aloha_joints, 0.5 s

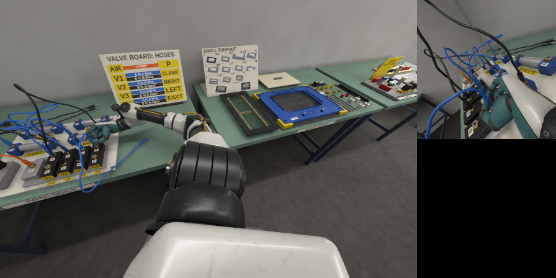R joints 11 56 79 119 -43 9, 538 -423 79, 34 88 -34, 93 -36 0, 1, tips 19 35 105, 19 57 107, 6 45 63, -10 43 55, -22 42 50. Torso joints 340. Base. Head -85 49. Camera 17 -82 577, 3 -65 -76, -100 -9 4
[0.193, 0.983, 1.377, 2.076, -0.747, 0.161, 0.01, 0.019, 0.035, 0.105, 0.019, 0.057, 0.107, 0.006, 0.045, 0.063, -0.010, 0.043, 0.055, -0.022, 0.042, 0.050, 0.340, 0.000, 0.000, 0.000, -1.482, 0.853]

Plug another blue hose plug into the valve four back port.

[0.167, 0.991, 1.461, 1.873, -0.725, 0.284, 0.00, 0.020, 0.053, 0.095, 0.023, 0.038, 0.094, 0.007, 0.045, 0.063, -0.010, 0.044, 0.055, -0.021, 0.042, 0.051, 0.340, 0.000, 0.000, 0.000, -1.481, 0.853]
